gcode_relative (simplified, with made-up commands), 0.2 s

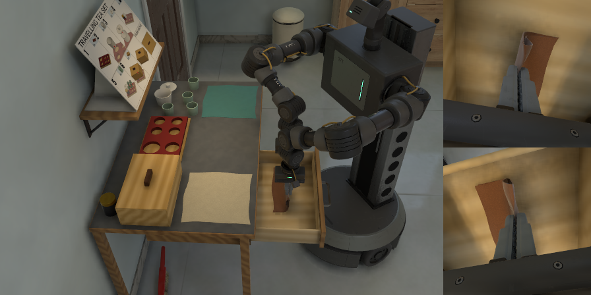R 406 19 725, 0 0 -100, -86 51 0, 2. L 488 156 725, 0 0 -100, 86 -51 0, 2. Base. Camera 1160 1156 2083, -28 -68 -68, -90 43 -6

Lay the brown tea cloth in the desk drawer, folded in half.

T1 G91 G1 X-9.4 Y5.0 Z-8.8 A0.0 B0.0 C0.0 S5.0
T2 G91 G1 X-9.0 Y5.1 Z-9.8 A0.0 B0.0 C0.0 S5.2
